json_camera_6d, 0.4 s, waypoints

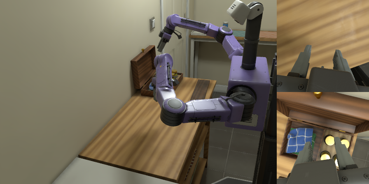R 146 -298 1851, -40 81 43, -1 -48 88, 48. L 116 26 1426, -3 82 57, 84 -29 46, 49. Base. Camera 1642, -7 -89 -45
{"right": {"position": [0.146, -0.298, 1.851], "rotation": [-0.918, -0.341, -0.201, -0.015, -0.478, 0.878], "gripper": 0.048}, "left": {"position": [0.116, 0.026, 1.426], "rotation": [-0.544, -0.490, 0.681, 0.838, -0.292, 0.461], "gripper": 0.049}, "base": [0.000, 0.000, 0.000]}

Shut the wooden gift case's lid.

{"right": {"position": [0.081, -0.324, 1.827], "rotation": [-0.848, -0.527, 0.057, 0.335, -0.449, 0.828], "gripper": 0.042}, "left": {"position": [0.116, 0.026, 1.426], "rotation": [-0.544, -0.489, 0.681, 0.838, -0.292, 0.460], "gripper": 0.049}, "base": [0.000, 0.000, 0.000]}
